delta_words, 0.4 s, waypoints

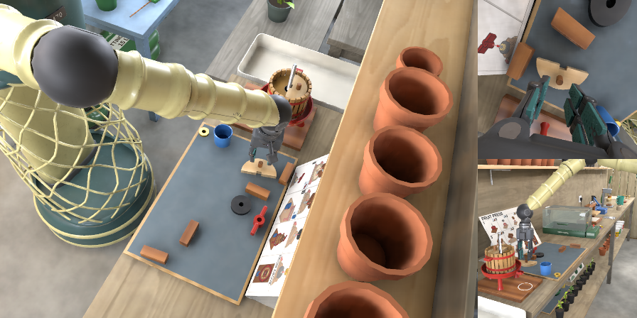R 141 939 617, 1 99 14, -99 -1 16, 38. Base. Camera 1010, 6 84 53, 100 -8 0

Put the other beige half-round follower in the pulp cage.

R right 2 down 19 B500500500
